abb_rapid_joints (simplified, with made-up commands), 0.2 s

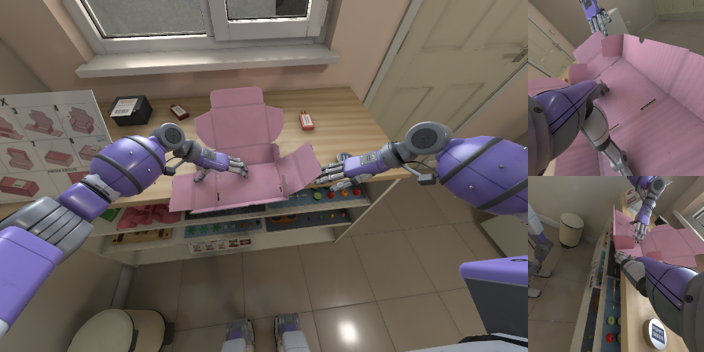R joints 30 64 -26 103 89 -66 -54, 383 -293 914, -2 -8 -100, 32 94 -8, 29, tips 55 104 74, 26 144 97, 4 152 103, -18 146 97. L joints 62 30 -57 70 88 -66 -68, 493 97 858, 2 -1 -100, -2 100 -1, 96, tips 13 36 106, 21 -130 107, 4 -130 108, -13 -131 104. Torso joints 506. Base. Head -6 54. Camera 111 -8 1391, 58 -6 -81, -10 -99 0
T_ROB_R: MoveAbsJ [30.0,64.4,-25.9,103.2,89.4,-66.4,-54.4], v10, fine, tool0;
T_ROB_R: g_MoveTo 29.3;
T_ROB_R: Set_thumb [55.4,103.8,74.2];
T_ROB_R: Set_index [26.5,143.7,96.9];
T_ROB_R: Set_middle [3.7,152.4,102.7];
T_ROB_R: Set_ring [-17.9,146.0,96.5];
T_ROB_L: MoveAbsJ [61.5,30.4,-56.5,70.2,87.6,-65.7,-67.7], v10, fine, tool0;
T_ROB_L: g_MoveTo 96.0;
T_ROB_L: Set_thumb [13.4,35.5,106.5];
T_ROB_L: Set_index [21.0,-130.1,106.6];
T_ROB_L: Set_middle [3.7,-129.9,108.0];
T_ROB_L: Set_ring [-12.7,-130.9,104.3];
Set_torso [505.8];
Set_base [0.0,0.0,0.0];
Set_head [-6.0,54.1];

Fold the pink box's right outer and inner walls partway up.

T_ROB_R: MoveAbsJ [35.3,62.9,-27.7,108.4,85.6,-70.6,-45.6], v200, fine, tool0;
T_ROB_R: g_MoveTo 29.6;
T_ROB_R: Set_thumb [55.3,103.8,74.3];
T_ROB_R: Set_index [26.4,143.0,96.3];
T_ROB_R: Set_middle [3.0,154.3,100.0];
T_ROB_R: Set_ring [-18.0,145.6,97.0];
T_ROB_L: MoveAbsJ [62.3,29.1,-58.7,67.8,84.9,-66.7,-67.4], v80, fine, tool0;
T_ROB_L: Set_thumb [8.4,31.5,109.5];
T_ROB_L: Set_index [21.0,-129.8,107.2];
T_ROB_L: Set_middle [6.4,-105.8,118.0];
T_ROB_L: Set_ring [-12.7,-131.2,103.9];
Set_torso [504.7];
Set_base [-0.1,-0.1,0.0];
